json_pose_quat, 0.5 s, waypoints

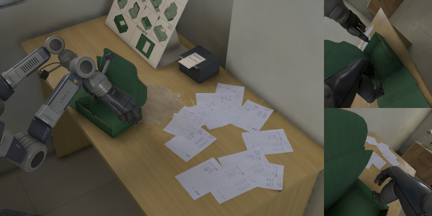R 551 -96 66, 18 5 -98, 48 -88 4, 23, tips 16 28 124, 23 66 125, 6 66 125, -10 40 66, -22 39 60. L 528 110 18, 31 2 -95, -27 96 -7, 8, tips 17 -30 106, 18 -64 108, 6 -43 73, -10 -41 63, -22 -40 58. Base. Camera 65 -1042 1060, 41 62 -67, 84 -54 0
{"right": {"position": [0.551, -0.096, 0.066], "rotation": [0.002, -0.964, -0.246, -0.095], "gripper": 0.023, "thumb": [0.016, 0.028, 0.124], "index": [0.023, 0.066, 0.125], "middle": [0.006, 0.066, 0.125], "ring": [-0.010, 0.040, 0.066], "little": [-0.022, 0.039, 0.060]}, "left": {"position": [0.528, 0.110, 0.018], "rotation": [0.158, -0.141, 0.977, -0.014], "gripper": 0.008, "thumb": [0.017, -0.030, 0.106], "index": [0.018, -0.064, 0.108], "middle": [0.006, -0.043, 0.073], "ring": [-0.010, -0.041, 0.063], "little": [-0.022, -0.040, 0.058]}, "base": [0.000, 0.000, 0.000]}

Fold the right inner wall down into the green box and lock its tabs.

{"right": {"position": [0.549, -0.097, 0.082], "rotation": [-0.003, -0.914, -0.398, -0.081], "gripper": 0.066, "thumb": [0.015, 0.004, 0.125], "index": [0.023, 0.084, 0.125], "middle": [0.006, 0.084, 0.125], "ring": [-0.010, 0.041, 0.065], "little": [-0.021, 0.040, 0.060]}, "left": {"position": [0.524, 0.114, 0.064], "rotation": [0.147, -0.184, 0.972, -0.013], "gripper": 0.020, "thumb": [0.016, -0.020, 0.107], "index": [0.017, -0.074, 0.108], "middle": [0.006, -0.044, 0.079], "ring": [-0.010, -0.041, 0.065], "little": [-0.021, -0.040, 0.059]}}
